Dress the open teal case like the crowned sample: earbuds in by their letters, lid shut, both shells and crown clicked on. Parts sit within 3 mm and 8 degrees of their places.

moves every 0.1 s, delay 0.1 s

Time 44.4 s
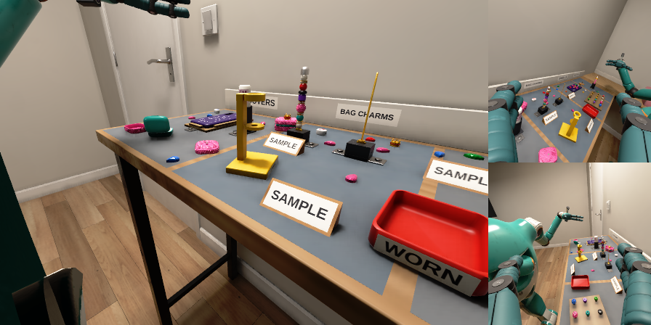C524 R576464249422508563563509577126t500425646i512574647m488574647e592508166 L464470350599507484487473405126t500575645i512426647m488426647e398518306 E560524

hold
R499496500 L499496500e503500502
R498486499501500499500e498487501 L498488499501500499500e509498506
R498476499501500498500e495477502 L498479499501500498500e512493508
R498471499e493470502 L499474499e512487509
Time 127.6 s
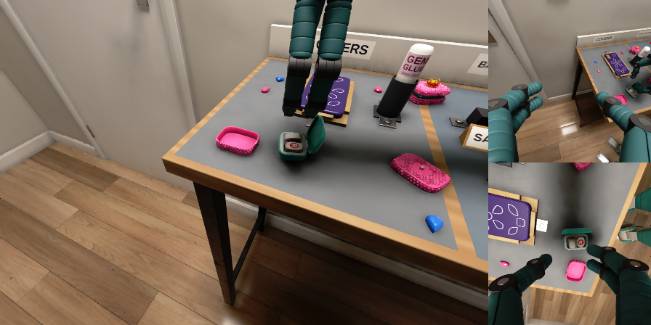C545 R518528305500600500485500401053t500464647i512534648m488534648e589480288 L441486326550564558576500435075t500546646i512455647m488455647e370471234 E494545

Rt500472497i500528498m500531497
Rt500482495i500519496
Rt500491497
Rt500495498m500503499
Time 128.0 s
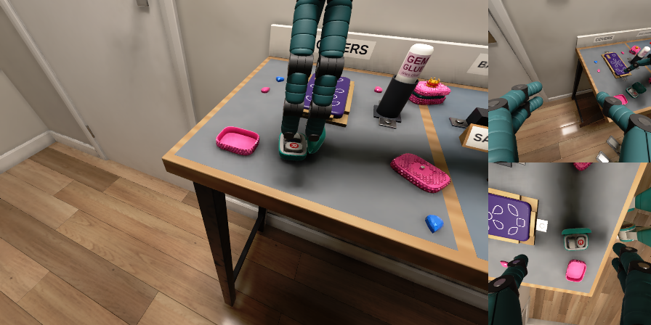C545 R518528305500600500485500401124t500429647i512570648m488571648e589480288 L441486326550564558576500435075t500546646i512455647m488455647e370471234 E494545

hold
Rt500499500
Rt500509500i500492500m500492500
Rt500513500i500488500m500489500
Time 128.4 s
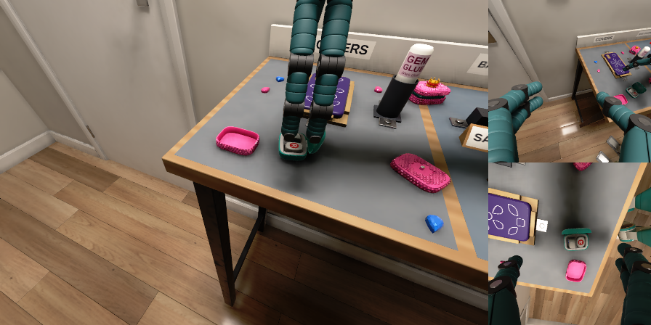C545 R518528305500600500485500401126t500424645i512573647m488573647e589480288 L441486326550564558576500435075t500546646i512455647m488455647e370471234 E494545

Rt500512500i500489500m500489500
Rt500509499i500489499m500490499
Rt500506500i500489500m500490500
Rt500506500i500489500m500489500
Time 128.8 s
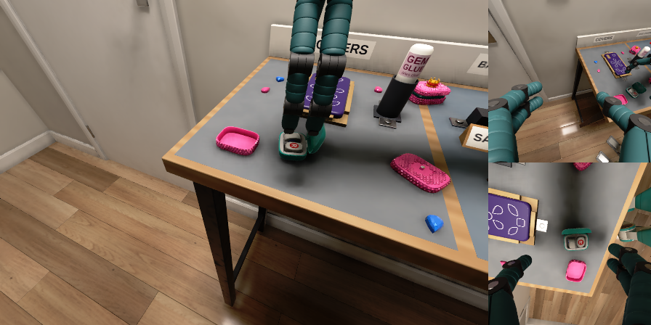C545 R518528305500600500485500401103t500439646i512559647m488560647e589480288 L441486326550564558576500435075t500546646i512455647m488455647e370471234 E494545

Rt500506500i500488500m500489500
Rt500507500i500488496m500489498
Rt500508500i500488491m500489493
Rt500508500i500487485m500488487
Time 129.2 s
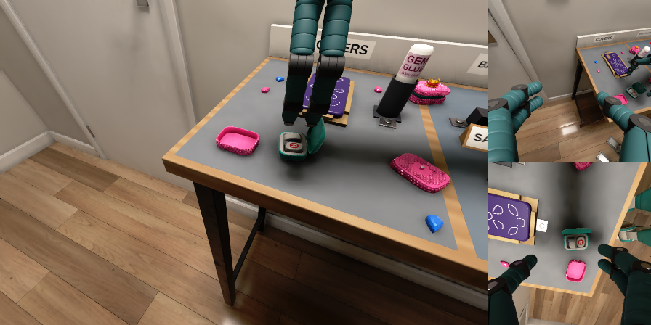C545 R518528305500600500485500401082t500447646i512544646m488546646e589480288 L441486326550564558576500435075t500546646i512455647m488455647e370471234 E494545

Rt500508497i500489488m500488486
Rt500509493i500490493m500490491
Rt500509490i500491498m500490496
Rt500512487i500488499m500491499
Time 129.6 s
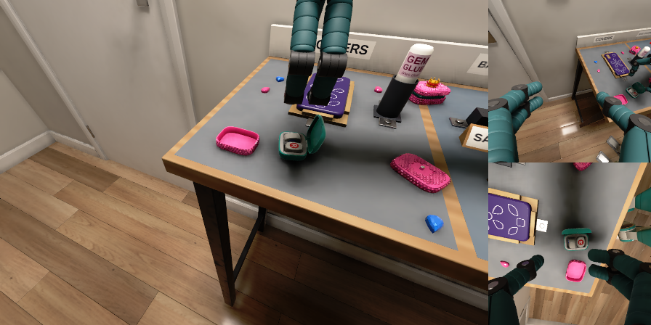C545 R518528305500600500485500401055t500457643i512529631m488530632e589480288 L441486326550564558576500435075t500546646i512455647m488455647e370471234 E494545

Rt500510490i500494499m500492499
Rt500508494i500495499
Rt500506498i500497500m500495500
Rt500505500m500496500
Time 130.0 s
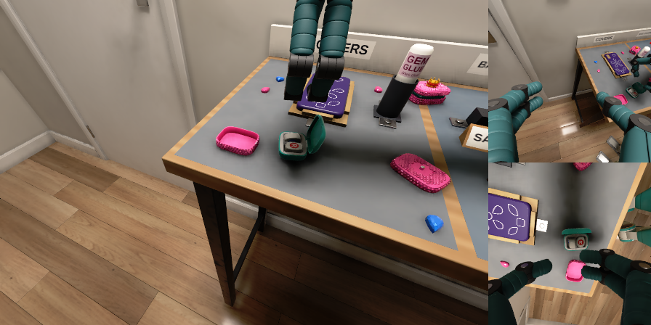C545 R518528305500600500485500401033t500471629i512520630m488521631e589480288 L441486326550564558576500435075t500546646i512455647m488455647e370471234 E494545

Rt500507500
Rt500506500
Rt500505500
Rt500499500i500499500m500499500
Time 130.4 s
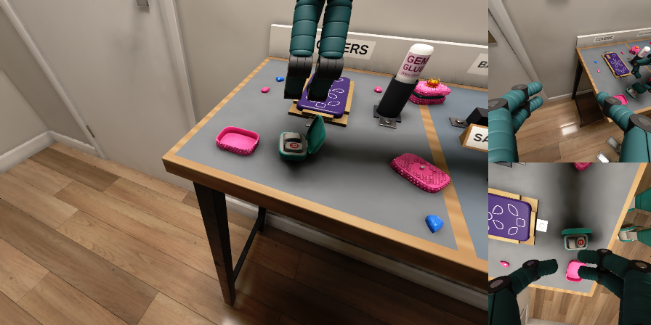C545 R518528305500600500485500401022t500478629i512517631m488517631e589480288 L441486326550564558576500435075t500546646i512455647m488455647e370471234 E494545

Rt500501499i500498499m500498499
Rt500501500i500499500m500499500
Rt500503499i500498499m500498499
R500501500t500502501i500501501m500501501
R500503499
R500504499500501500500
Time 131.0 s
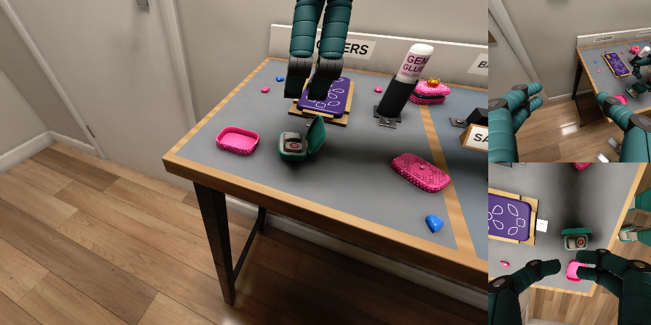C545 R518529305500600500485500401018t500481629i512516630m488516630e589480288 L441486326550564558576500435075t500546646i512455647m488455647e370471234 E494545

R500504499i500501500m500501500
R500504499500501500500
R500505499
R500506499500501500500
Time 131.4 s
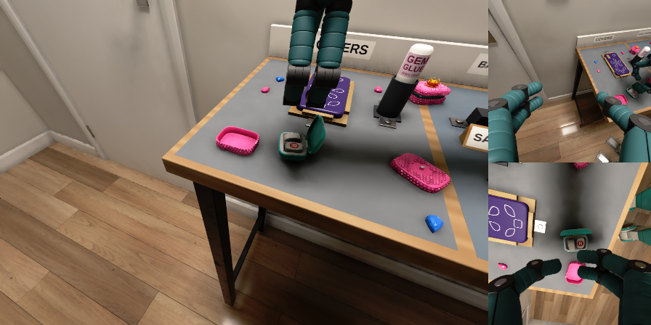C545 R518530305500600500484500401019t500481630i512517631m488517631e589481288 L441486326550564558576500435075t500546646i512455647m488455647e370471234 E494545

R501506500
R501505500500501500500
R500505499
R500506499500501500500
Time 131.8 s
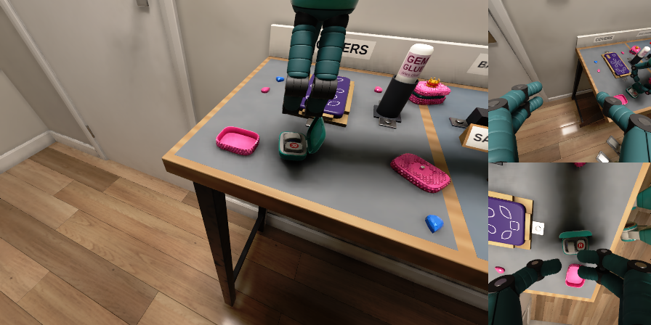C545 R518533304500600500483500401019t500481630i512517631m488517631e590482287 L441486326550564558576500435075t500546646i512455647m488455647e370471234 E494545

R500506499500501500500
R500505499500501500500
R500505499500501500500
R500505499
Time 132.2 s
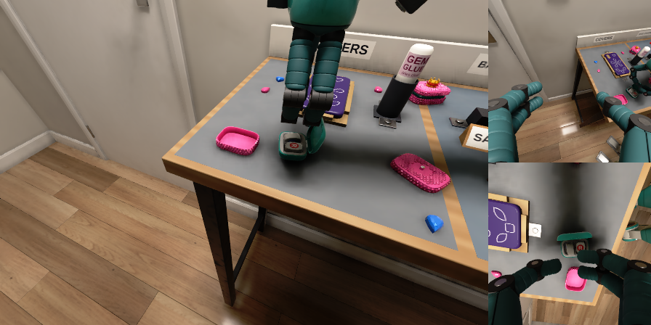C545 R518535304500600500481500402019t500481630i512517631m488517631e590484287 L441486326550564558576500435075t500546646i512455647m488455647e370471234 E494545

R500504500500501500500
R500503500
R500503500
R500503499
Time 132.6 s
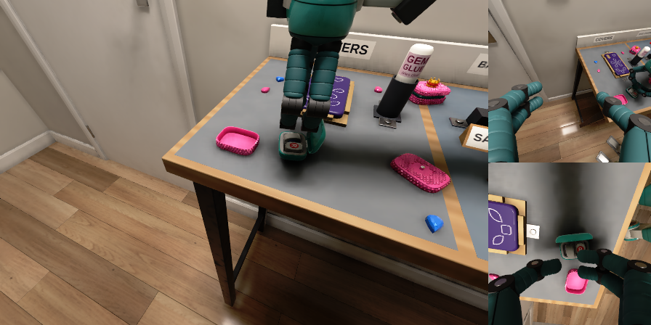C545 R518537304500600500480500402019t500481630i512517631m488517631e590485286 L441486326550564558576500435075t500546646i512455647m488455647e370471234 E494545

hold
hold
hold
R501501500
R501504500
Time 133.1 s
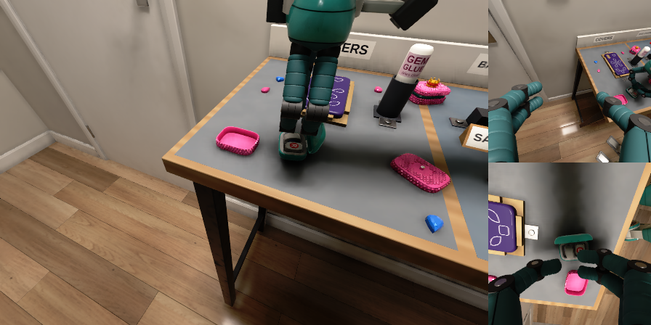C545 R518538304500600500480500402019t500481630i512517631m488517631e590485286 L441486326550564558576500435075t500546646i512455647m488455647e370471234 E494545

R500506500
R500506499
R500505500
R500505500
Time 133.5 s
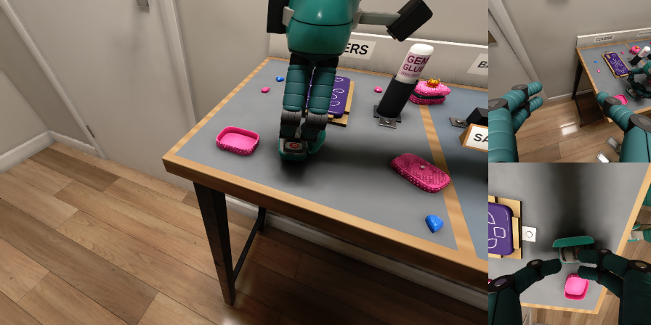C545 R519540303500600500480500402019t500481630i512517631m488517631e590486286 L441486326550564558576500435075t500546646i512455647m488455647e370471234 E494545

R500505500
R500506500
R500506500
R500506500
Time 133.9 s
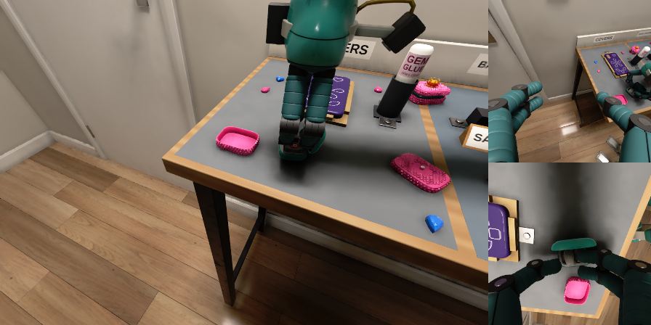C545 R518542303500600500480500402019t500481630i512517631m488517631e590487286 L441486326550564558576500435075t500546646i512455647m488455647e370471234 E494545

R500505500
R500505500
R500505500
R500505500
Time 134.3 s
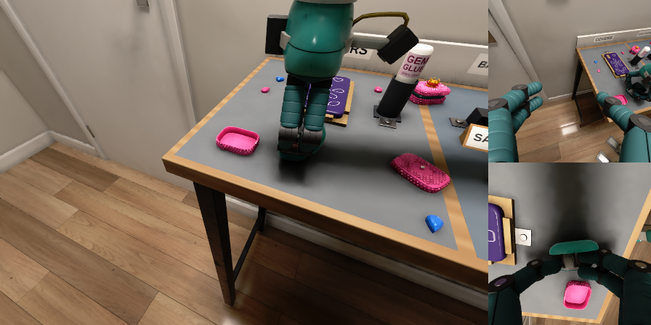C545 R518544303500600500480500402019t500481630i512517631m488517631e590489285 L441486326550564558576500435075t500546646i512455647m488455647e370471234 E494545

hold
R500502500
hold
hold
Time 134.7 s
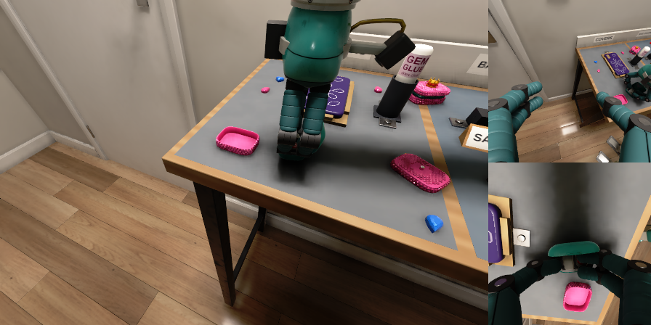C545 R518545303500600500480500402018t500481630i512517630m488517630e590489285 L441486326550564558576500435075t500546646i512455647m488455647e370471234 E494545

hold
Ri500501501
Rm500501501
hold
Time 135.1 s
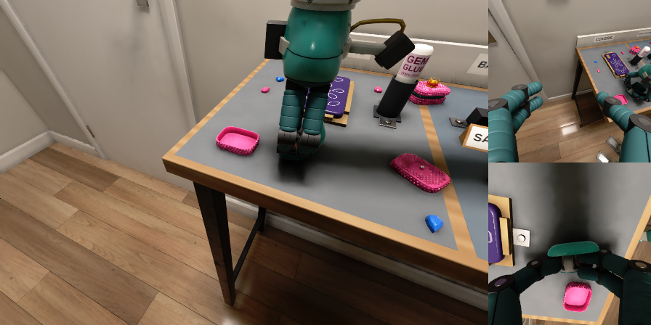C545 R518545303500600500480500402018t500481630i512517630m488517630e590489285 L441486326550564558576500435075t500546646i512455647m488455647e370471234 E494545

hold
Ri500502502
hold
Rm500502502
hold
